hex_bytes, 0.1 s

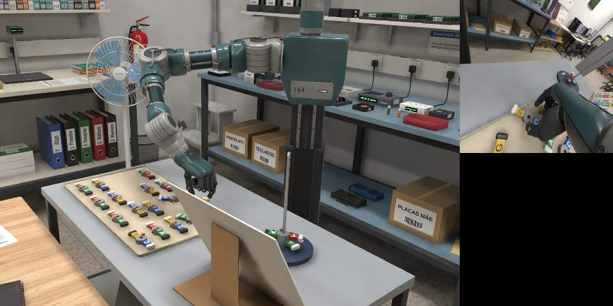R -73 552 1219, 2 100 8, 96 0 -29, 24, tips 15 20 125, 15 74 125, 6 44 74, -10 40 66, -22 39 59. Base. Camera 1457, 1 33 94, 100 -2 0

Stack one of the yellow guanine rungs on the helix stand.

800800800800800800C1C800800800800800800800800800800800800800800800800800800
